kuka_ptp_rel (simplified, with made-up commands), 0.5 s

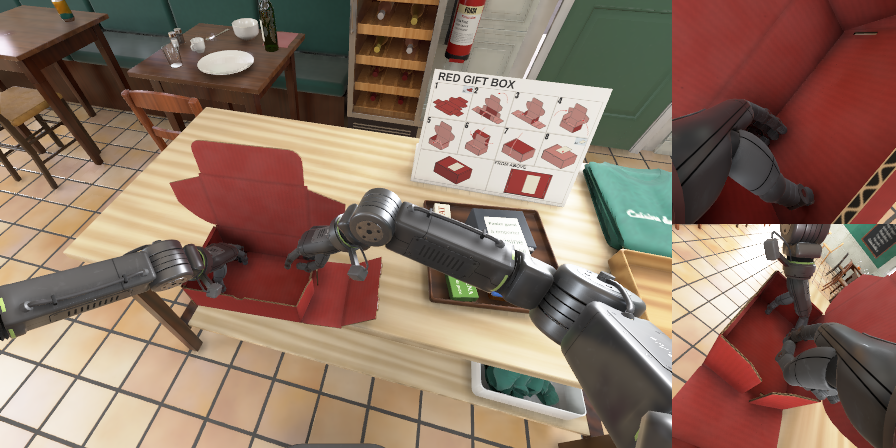R joints 51 26 -69 101 62 -59 -10, 456 40 886, 1 4 -100, 27 96 4, 0, tips 28 66 80, 24 93 101, 5 33 54, -8 32 49, -18 31 46. L joints 52 59 -86 101 36 -33 42, 497 234 794, 2 0 -100, -92 40 -2, 65, tips 12 0 104, 17 -78 106, 4 -79 105, -10 -79 102, -23 -80 90. Torso joints 753. Base. Head 0 50. Camera 128 -1 1418, 64 0 -77, 0 -100 0

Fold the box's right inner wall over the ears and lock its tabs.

R: PTP_REL {A1 -11.71, A2 11.13, A3 6.31, A4 -3.68, A5 16.47, A6 20.74, A7 -24.88}
L: PTP_REL {A1 0.02, A2 -0.01, A3 -0.03, A4 -0.12, A5 0.13, A6 0.11, A7 -0.11}
L: GRIP(67.4)
L: SET_thumb({thumb_x 1.0, thumb_y 1.1, thumb_z 0.2})
L: SET_middle({middle_x -0.9, middle_y -0.1, middle_z 0.9})
